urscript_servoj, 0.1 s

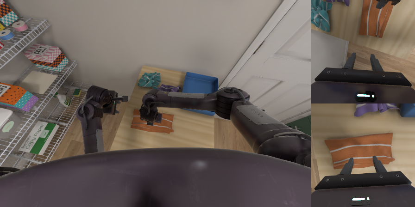R joints 54 12 -93 84 -72 -48 169, 404 2 845, 24 -7 -97, -21 -98 2, 58. L joints -7 -10 10 115 -34 -93 -74, 447 196 943, 25 -7 -97, -96 10 -25, 45. Torso joints 861. Base. Camera 121 -2 1554, 49 -2 -87, -4 -100 0
servoj([0.9492, 0.2032, -1.6314, 1.4614, -1.2566, -0.8344, 2.9488]) # right
rq_move(120) # right
servoj([-0.1262, -0.1758, 0.1672, 2.0013, -0.5892, -1.6196, -1.2996]) # left
rq_move(151) # left
set_torso([0.861])
set_base([0.000, 0.000, 0.0000])

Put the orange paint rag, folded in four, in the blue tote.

servoj([0.9085, 0.1919, -1.6050, 1.3739, -1.1823, -0.8199, 2.8286]) # right
